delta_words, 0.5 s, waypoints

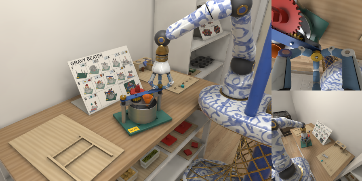R 125 491 940, 2 100 -1, 88 -1 47, 25, tips 0 -21 132, 18 10 132, -17 8 132. Base. Camera 1526, 0 47 88, 100 0 0

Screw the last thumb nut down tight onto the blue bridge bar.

R left 1 away 1 ccw 56 tipleft 1 open 5t500497500i502501500m498502500 B500500500
